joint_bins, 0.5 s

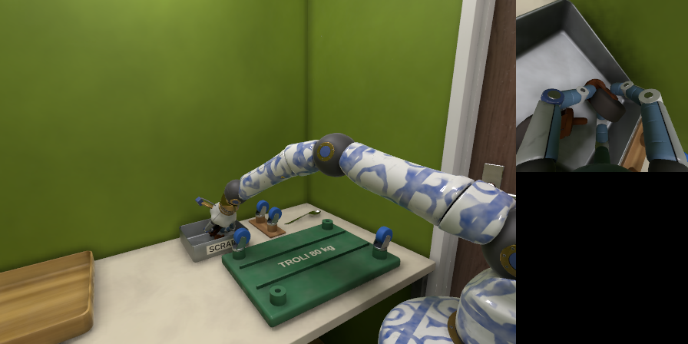R joints 6 69 20 55 113 -23 -48, 851 9 49, 70 -11 -71, 5 -98 20, 29, tips 0 -19 144, 20 11 146, -24 13 147. Torso joints 490. Base. Camera 63 504 486, 72 -65 -25, -68 -73 -4

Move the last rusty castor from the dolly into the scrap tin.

128 128 128 129 128 128 129 117 128 112 129 139 135 129 115 136 128 128 128 128 128
